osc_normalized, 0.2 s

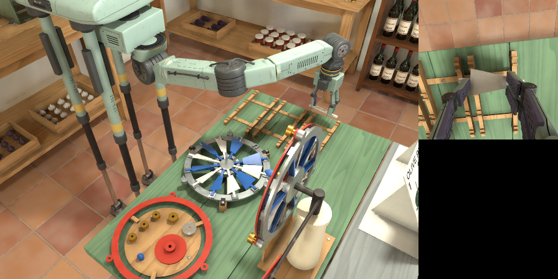R 795 275 90, 1 0 -100, 99 -15 1, 61. Base. Camera 1052 -776 907, -44 58 -69, 82 56 -5

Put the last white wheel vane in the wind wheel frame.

[-0.117, -0.249, 0.170, 0.000, -0.008, -0.345, 0.11, 0.000, 0.000, 0.000]
